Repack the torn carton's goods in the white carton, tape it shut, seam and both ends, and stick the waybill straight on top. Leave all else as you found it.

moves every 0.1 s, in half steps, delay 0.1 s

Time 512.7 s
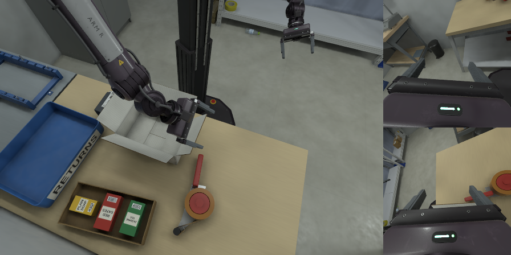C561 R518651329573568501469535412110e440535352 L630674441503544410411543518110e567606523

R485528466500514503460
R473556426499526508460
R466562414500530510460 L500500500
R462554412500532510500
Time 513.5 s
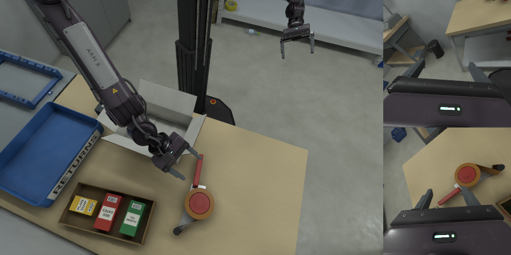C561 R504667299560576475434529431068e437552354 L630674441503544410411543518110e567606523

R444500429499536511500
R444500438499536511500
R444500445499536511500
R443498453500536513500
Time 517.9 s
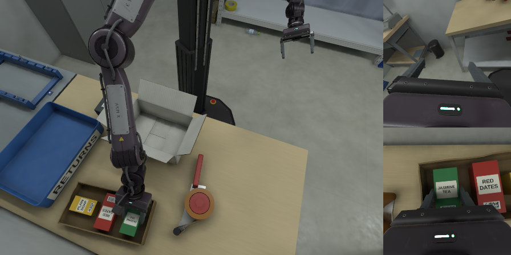C561 R454705266486585449403500526056e455594356 L630674441503544410411543518110e567606523

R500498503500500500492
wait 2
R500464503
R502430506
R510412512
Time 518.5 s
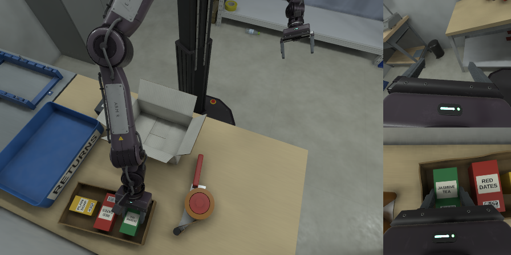C561 R454703266486585449403500526056e452592356 L630674440503544410411543518110e567606523

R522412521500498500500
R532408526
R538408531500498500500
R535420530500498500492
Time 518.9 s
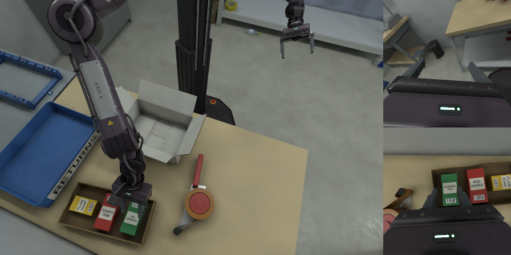C561 R458684270486585449403500526048e440574356 L629674441503543410411543518110e567606523

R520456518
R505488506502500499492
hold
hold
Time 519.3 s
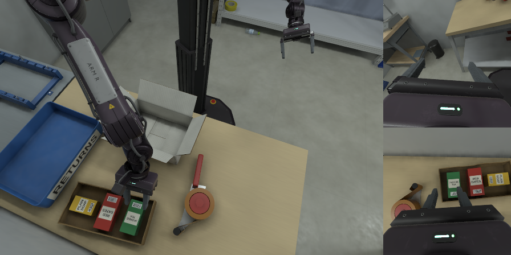C561 R462673274487585449403500525046e438563355 L630674441503544410411543518110e567606523

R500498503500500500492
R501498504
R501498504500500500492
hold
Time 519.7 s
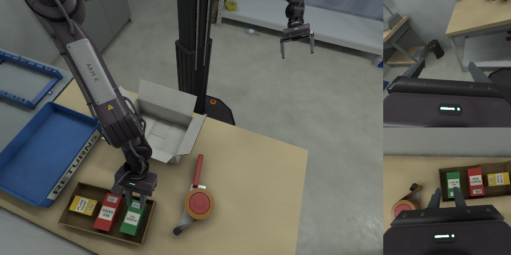C561 R462674274487585449403500525032e438563355 L629674441503544410411543518110e567606523

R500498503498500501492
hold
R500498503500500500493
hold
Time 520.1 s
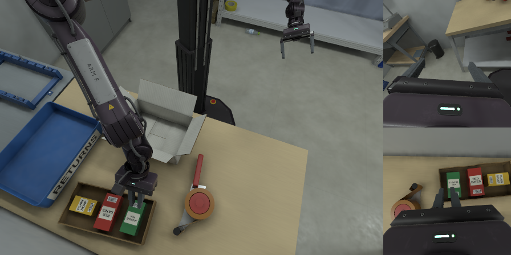C561 R462674274486585449403499525016e438563355 L630674441503544410411543518110e567606523

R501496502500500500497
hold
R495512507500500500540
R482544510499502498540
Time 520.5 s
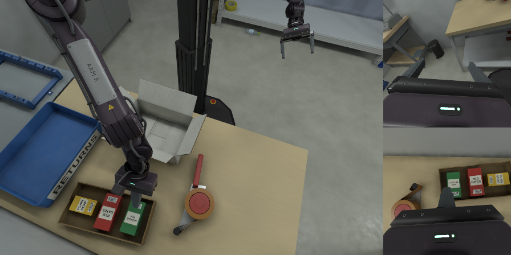C561 R462674274487585449403499525000e438563355 L630674441503544410411543518110e567606523

R473568512499502498540
R472576513500502500540
R478560511498502501540
R489528509498500501540
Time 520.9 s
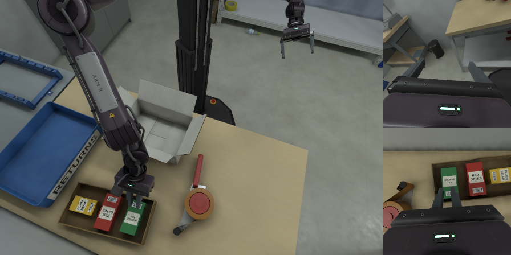C561 R457687275486585449403500526025e439573357 L629674441503544410411543518110e567606523

R498502504500500500529
R501496504500500500500
hold
R499506496
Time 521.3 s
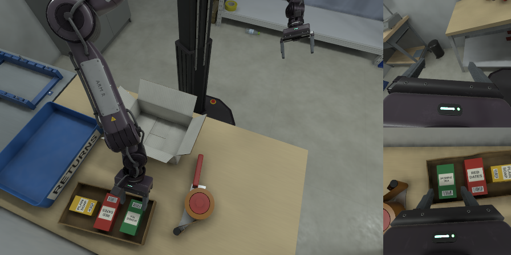C561 R456691276486585449404500526068e440576358 L630674441503544410411543518110e567606523

R496526483
R495540475499500498500
R495542475
R494540477
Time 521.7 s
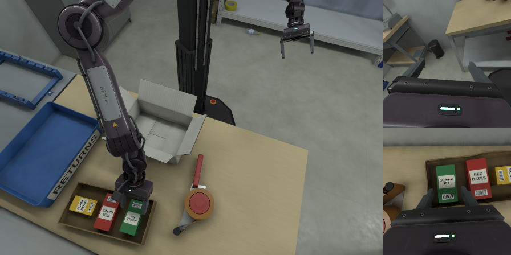C561 R455698272486585449404500526068e446586358 L629674441503544410411543518110e567606523

R494538477
R494530484
hold
hold
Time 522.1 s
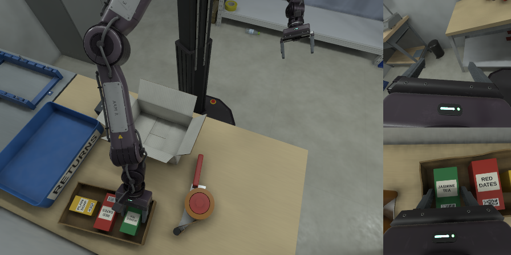C561 R454705267487585449403500526068e454593357 L630674441503544410411543518110e567606523

R500498503
R500498503500500500460
R501498502500500500460
R501498502500500500460
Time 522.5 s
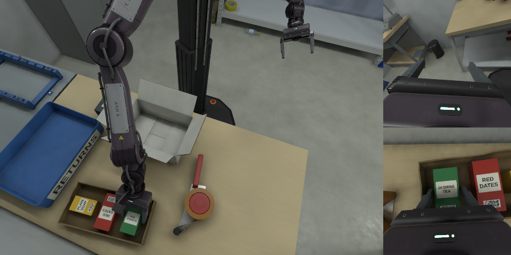C561 R454705267486585449403500526068e454593357 L629674441503544410411543518110e567606523

hold
hold
R500496503498500501460
R500496503498500501490
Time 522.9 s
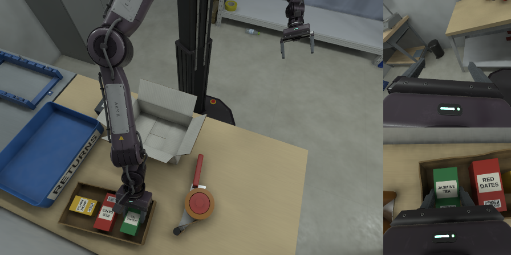C561 R454706267486585449403500526056e454593357 L630674441503544410411543518110e567606523

R500496503500500500490
R500498503500500500490
hold
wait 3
R500464503
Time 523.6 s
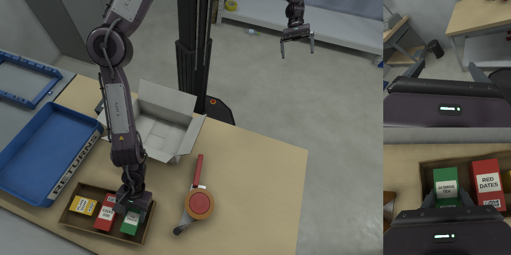C561 R454706267486585449403500526055e454593357 L630674441503544410411543518110e567606523

R504430505
R509412511
R522412521500498500500
R532408526
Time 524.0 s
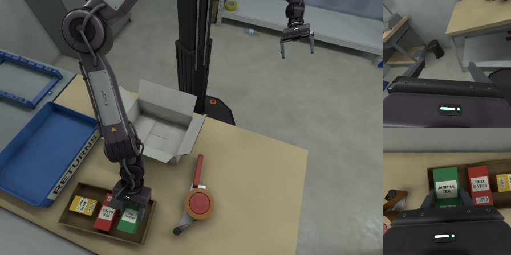C561 R456691269486585448403500526055e445583357 L629674441503544410411543518110e567606523

R537406529500498500500
R539406532
R539406535500498500500
R538410536500496500500
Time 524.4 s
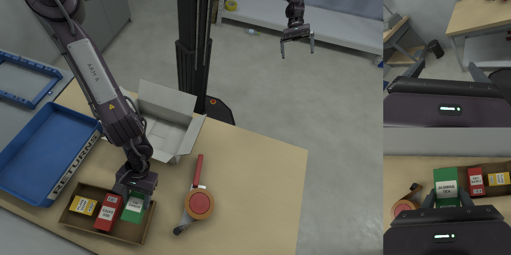C561 R464672275487584448403500524055e438563355 L630674441503544410411543518110e567606523

R542416538
R549436547502496499500
R555456558500496500500
R561478569500496500500
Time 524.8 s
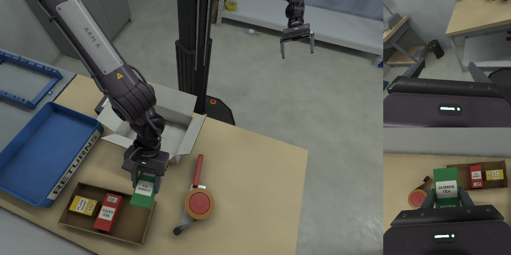C561 R474656284489585448402500521055e438544353 L630674441503544410411543518110e567606523

R567492575500494500500
R569498578500494500500
R568498579500492500500
R568496579500492500500
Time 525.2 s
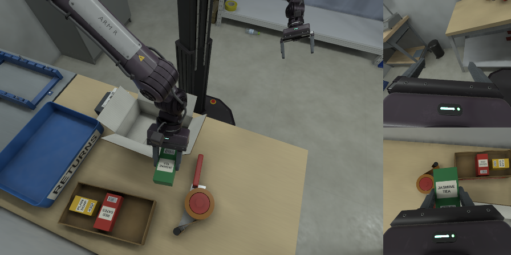C561 R489655301491585448401500517055e438544353 L630674441503544410411543518110e567606523

R569494578499492498500
R570484572500490500500
R568472563500490500500
R554464546500492500500
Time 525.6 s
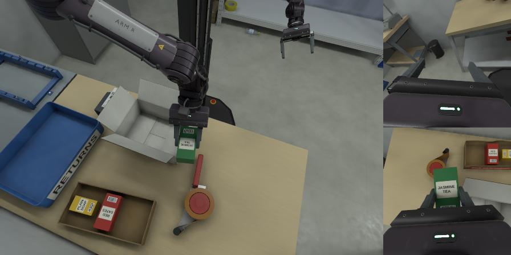C561 R506651319495585447400500509055e438560354 L630674441503544410411543518110e567606523

R539460532500494500500
R532460526500494500500e525552492
R522466518e527532483
R512482508e519514485
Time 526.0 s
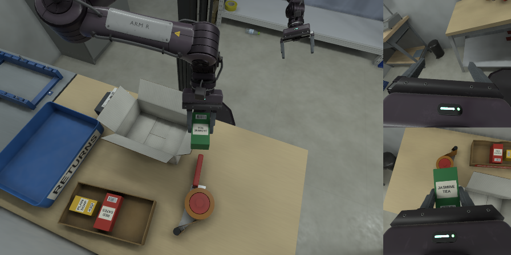C561 R513644324498585447400501505055e441569353 L630674441503544410411543518110e567606523

Re506506495
R497500503
hold
hold
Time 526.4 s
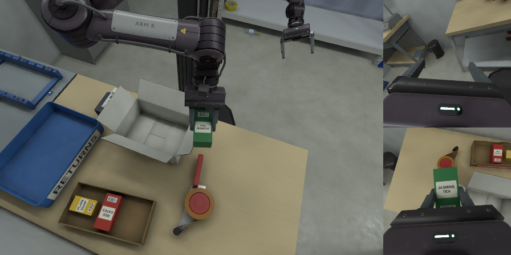C561 R514643324498585447400500505055e443571352 L630674441503544410411543518110e567606523

hold
R498500501
hold
hold
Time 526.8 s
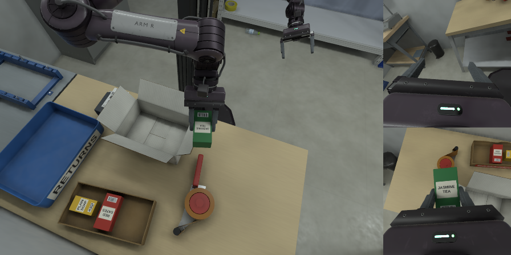C561 R513643324498585447400500505055e443570352 L630674441503544410411543518110e567606523

hold
B498499497
B493496486
B485492471
B476488456
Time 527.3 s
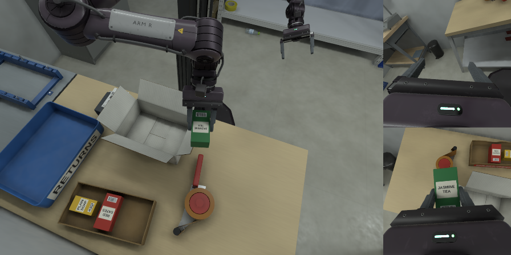C561 R511643325496585447400500507055e440570354 L629674439501544410412543519110e566606522

B469484445
B465482437
B464482433
B464483433
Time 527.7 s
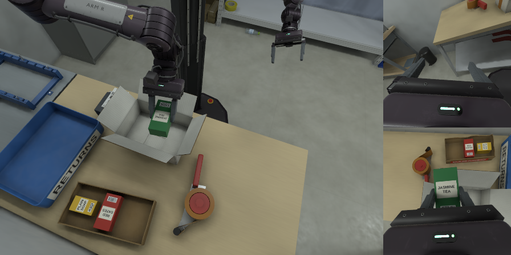C561 R476643336488585448403500523055e412570375 L611674430487543411416543533110e564605521

B467484438
B472486447
B478489459
B486493474
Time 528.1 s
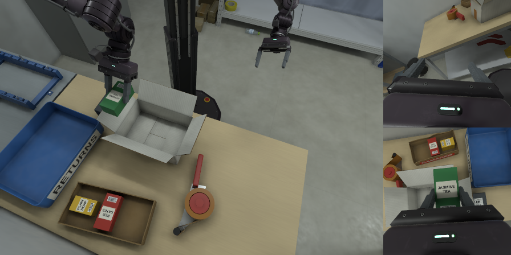C561 R440643355479585451409501541055e385571406 L591674421470543415424543549110e562606520

hold
hold
hold
hold
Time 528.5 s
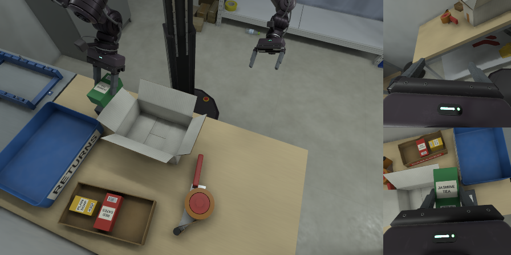C561 R432643361477585452411501545055e379571414 L586674420466543416426543552110e562606520

hold
hold
hold
hold
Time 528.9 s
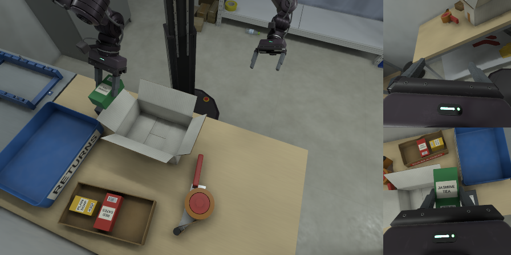C561 R433643360476585452411500545055e379570414 L586674420466544417426543552110e562606520

hold
hold
R525514492500498500500e517518473
R549532483500496500500e535532448
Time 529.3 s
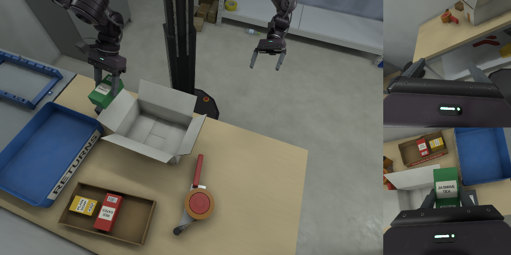C561 R433643360476585452411500545055e379570414 L586674419466544417426543552110e562606520

R559540475498494501500e547540443
R568546473500494500500e552544447
R574550473500494500500e556546451
R574550473500494500500e556546461
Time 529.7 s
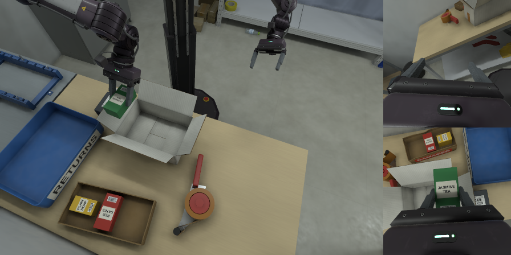C561 R445652355478585452409500542055e389579402 L586674419466544417426543552110e561606520

R574550473499494498500
R572550472499494498500
R558538479
R529518491500498500500
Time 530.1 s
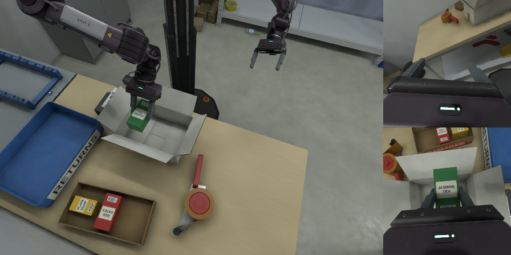C561 R462664348480585451407500538055e402589395 L586674420466544417426543552110e561606520

hold
hold
hold
hold
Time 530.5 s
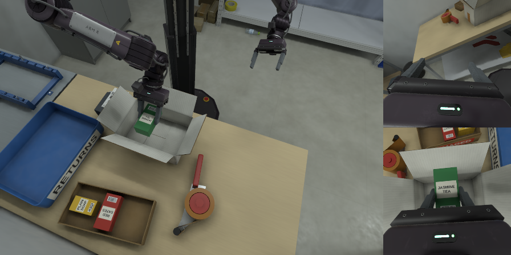C561 R465666346480585451407500537055e405591394 L586674420466543417426543552110e561606520

hold
R500500500
R498500501
hold
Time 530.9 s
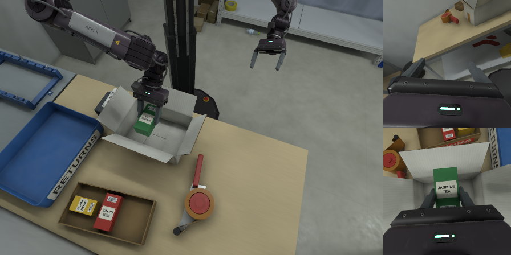C561 R465667346480585451407500537055e405591394 L586674420466544417426543552110e561606520

hold
hold
R500540503
R500582503499498498500
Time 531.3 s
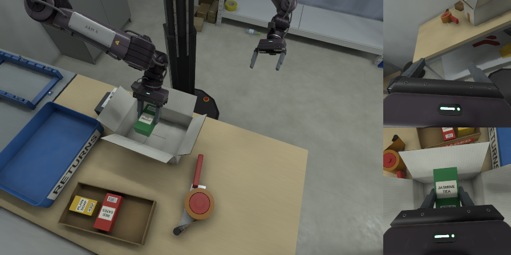C561 R465667346480585451407500537055e405591394 L586674420466543417426543552110e561606520

R500592503
R498586501
R500578503
R500572503
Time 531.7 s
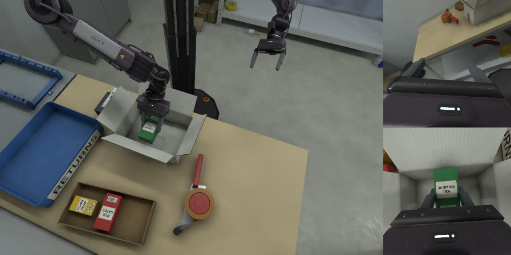C561 R465686346481585450407500536055e406590392 L586674420466544417426543552110e561606520

R501564502
R500556503
R500544503
R500530503
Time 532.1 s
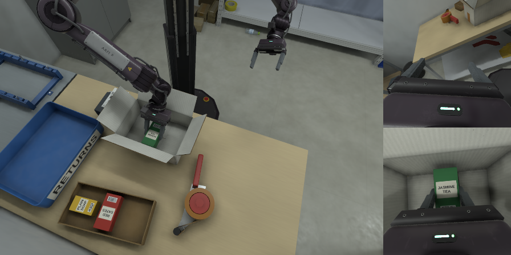C561 R465701346481585450407500536055e412594391 L586674420466544417426543552110e561606520

R500514503
hold
hold
hold
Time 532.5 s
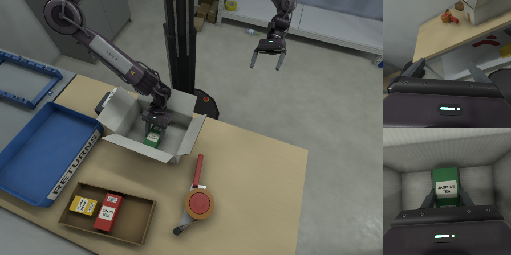C561 R465705346481585450407500536055e415595391 L586674420466543417426543552110e561606520

R498498501500500500510
R498498501500500500504
hold
hold
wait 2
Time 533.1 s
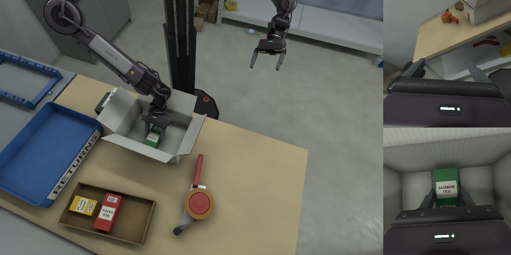C561 R465705346481585450407500536059e415595391 L586674420466543417426543552110e561606520

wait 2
R501480502 L478488461
R501460502 L458478418
R497454500 L451476403
R497458500 L450476404
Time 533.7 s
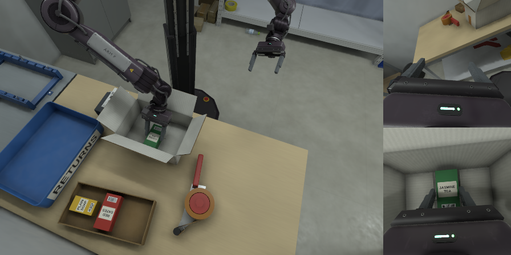C561 R465700347481585450407500536059e411593391 L581671408466543417426543552110e558610515

R498474501 L451476406
L455476407
L455476407
L454476406
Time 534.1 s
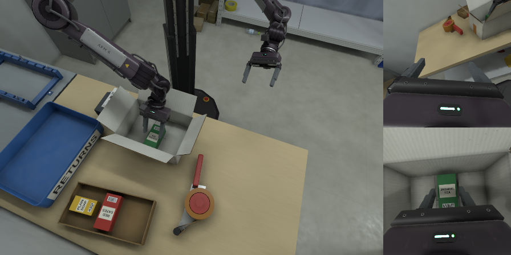C561 R465695346481585450407500536059e409592391 L571667389466544417426543552110e556615507

L454476406
L452476407
L452476407
L455476407
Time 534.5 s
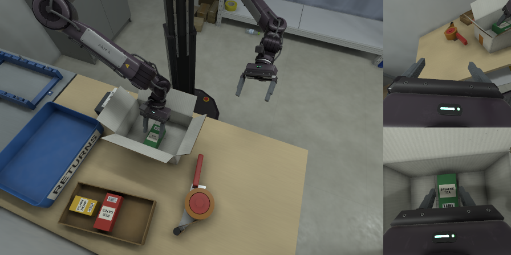C561 R465695346481585450407500536059e410592391 L561662367466544417426543552110e553621493

L454476409
L454476409
L455476407
L455476407
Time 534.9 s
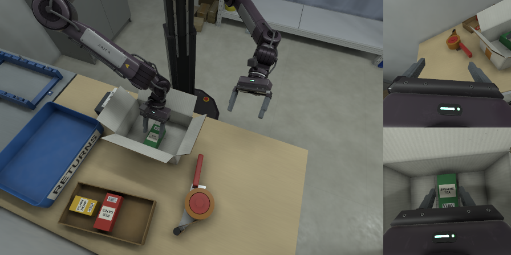C561 R465695346481585450407500536059e409592391 L549657343466544416426543552110e550625472

L455476407
L454476409
L454476409e500484412
L459476415e511482416
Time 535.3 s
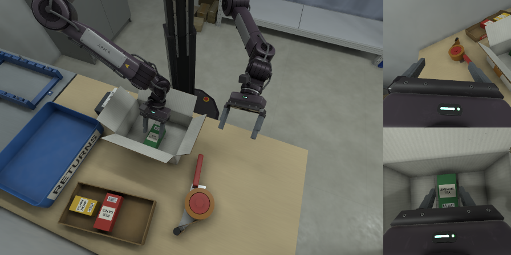C561 R465695346481585450407500536059e409592391 L540653324466544417426543552110e548624458

L477484449e511486447
hold
hold
L504498507
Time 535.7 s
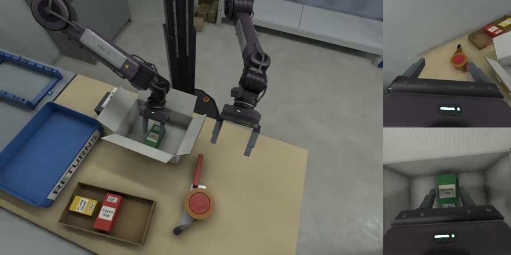C561 R465695346481585450407500536059e409592391 L534650311467544417426543552110e550621447

hold
hold
hold
L503500503
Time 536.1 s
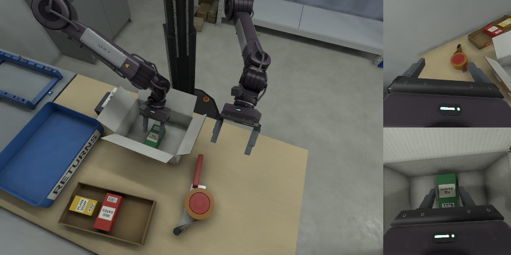C561 R465695346481585450407500536059e409592391 L534650312467544416426543552110e550621447

R503498503
hold
L503498503
hold
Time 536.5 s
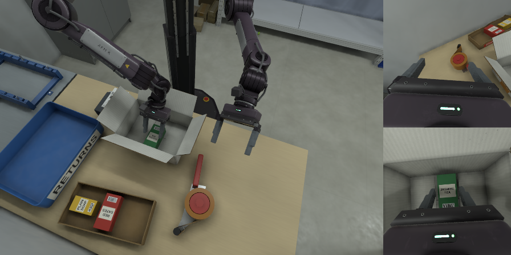C561 R465695346481585450407500536059e409592391 L534650312467544416426543552110e550621448

hold
R501498502e499508498 Le502508493
Re494516499 Le501518494
Re491522502 Le501524494
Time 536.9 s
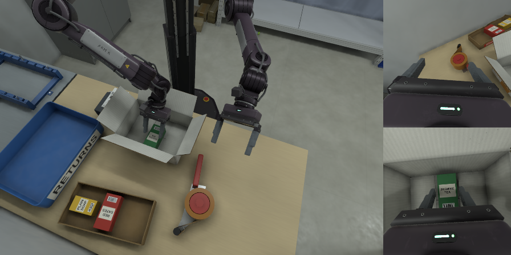C561 R465696346481585450407501536059e409593391 L534650312467544416426543552110e550622447

Re490526503 Le499528493
Re490530503 Le499532493
Re491532505 Le498534491
Re491532505 Le500532490
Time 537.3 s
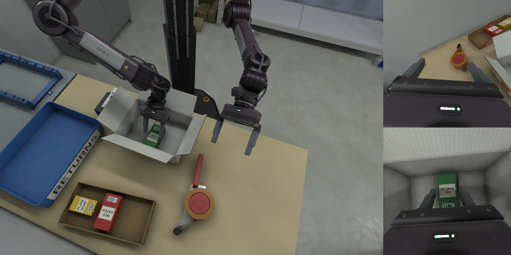C561 R465695346481585450407501536059e406600392 L534650312467544416426543552110e549631447

Re495530504 Le500528490
Re497524503 Le500520490
R501500502
Re502508499 Le502504493
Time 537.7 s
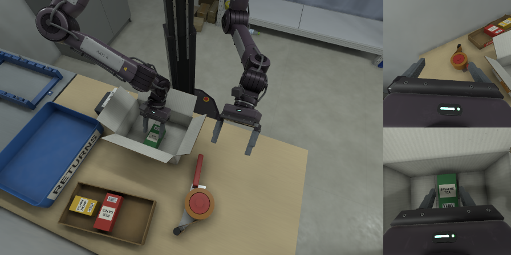C561 R465695346481585450407501536059e404604393 L534650312467544416426543552110e549635447

hold
hold
hold
hold
L462500498e502498493
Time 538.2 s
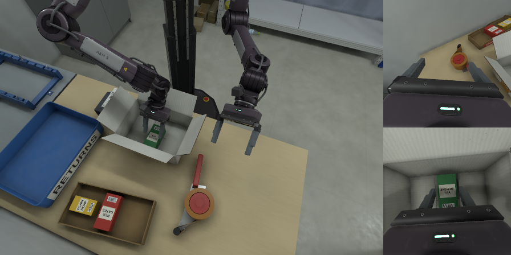C561 R465695346481585450407500536059e404605393 L534650312467544416426543552110e549636447

L421500492e504498489
L406498492e507496484
L407496494e509492477
L408496492e504488471
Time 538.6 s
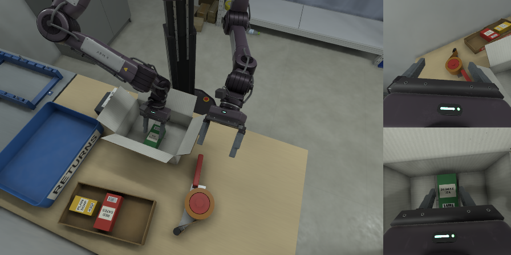C561 R465696346481585450407500536059e404605393 L518650310467544416426543552110e551635444

L410498491e505484462
L408496492500502503500e509480454
L415496495e506476451
L449498498500500500500e502484467
